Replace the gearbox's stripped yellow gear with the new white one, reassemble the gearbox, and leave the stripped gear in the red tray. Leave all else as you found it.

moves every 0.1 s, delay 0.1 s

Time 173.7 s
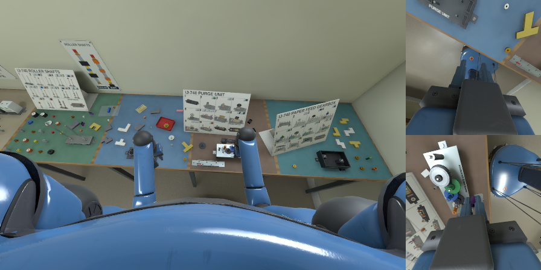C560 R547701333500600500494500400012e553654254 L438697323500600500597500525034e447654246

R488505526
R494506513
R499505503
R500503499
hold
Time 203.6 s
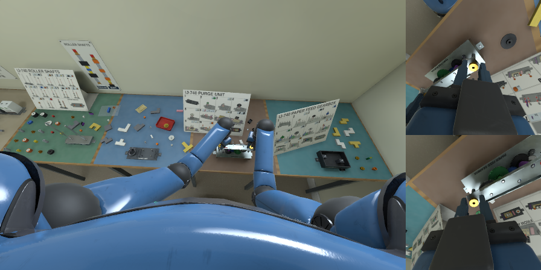C560 R574707345500600500408500540028e559651266 L527707348500600500438500578028e476641286

hold
hold
hold
R500499499500504500500 L500499500500504500500
R500499500500523500500 L500499500500524500500
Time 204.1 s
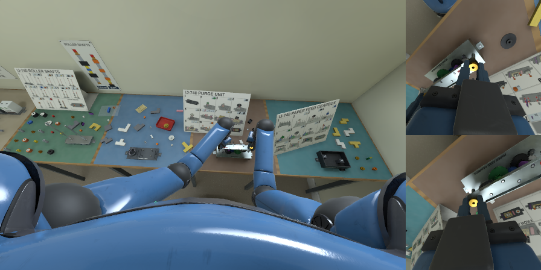C560 R574707345500600500409500541020e559651266 L527707348500600500438500579020e477641286

R500499500500544500500 L500499500500544500500
R500499499500552500500 L500499500500552500500
R500499499500554500500 L500499500500554500500
R500499499500554500500 L500499500500554500500
R500499499500554500500 L499499500500554500500
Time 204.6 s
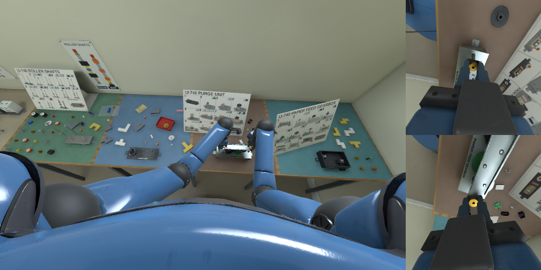C560 R574707345500600500472500596020e559651266 L527707347500600500520500598020e477641286

R500499499500554500500 L500499500501554500500
R500499499500554500500 L500499500501554500500
R500499499500554500500 L500499500500554500500
R500499499500555500500 L500499500500554500500
R500499499500555500500 L500499500501555500500
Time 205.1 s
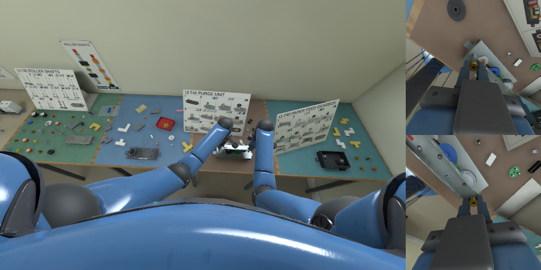C560 R574707345500600500568500573020e559651266 L527707347500600500595500532020e476641286

R500499499500554500500 L500499501501555500500
R500499499500554500500 L500499501500554500500
R500499499500554500500 L500499500500554500500
R500499499500554500500 L500499500500554500500
R500499499500554500500 L500499500500554500500
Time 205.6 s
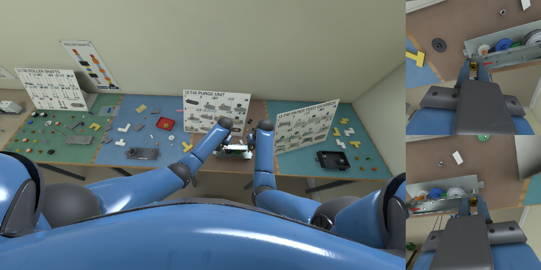C560 R574707345500600500598500478020e559651266 L527707347500600500575500434020e476641286

R500499499500554500500 L501499500501554500500
R499499499500555500500 L501499500501554500500
R499499499500554500500 L501499500500554500500
R499499499500554501500 L501499500500555500500
R499499499500554501500 L501499500500555500500
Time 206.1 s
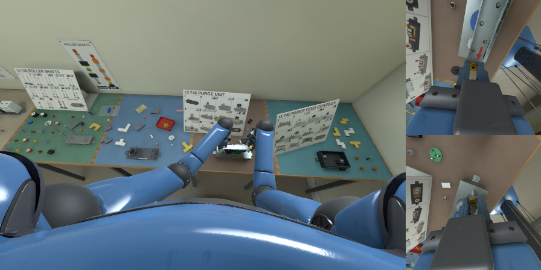C560 R574707345500600500530500405020e559651266 L527707347500600500481500402020e477641286

R499499499500554500500 L501499500500554500500
R499499499500554500500 L501499500500554500500
R499499499500554500500 L501499500500554500500
R499499499500554500500 L501499499500554500500
R499499499500554500500 L500499499500554500500
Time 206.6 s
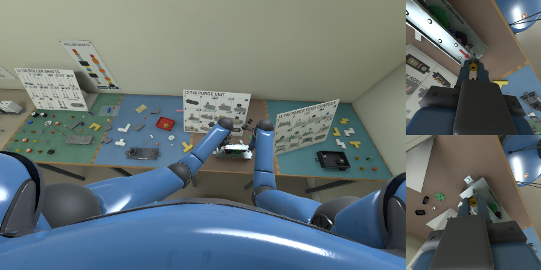C560 R574707345500600500433500426020e559651266 L527707347500600500406500467020e476641285

R499499499500554500500 L500499499500554500500
R499499499500551500500 L500499499500550500500
R500499499500531500500 L500499499500531500500
R500499499500510500500 L500499499500511500500
hold
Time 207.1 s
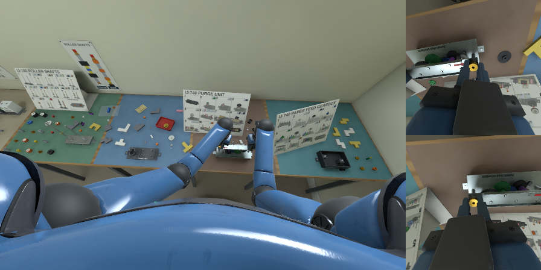C560 R574707344500600500400500496020e559651266 L527707347500600501410500544020e476641285

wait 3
L500498499
hold
hold
R500499500501500500510 L500498499500500500510
R500499500501500500508 L500498499500500500508
R500499499500500500500
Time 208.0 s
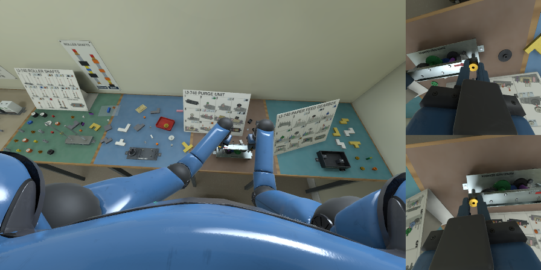C560 R574707344500600500400500497020e559651266 L527707347500600501410500544027e476641285

hold
R500499500
hold
R499500500500488500500 L499500500500487500500
R499500500500466500500 L499500500500465500500
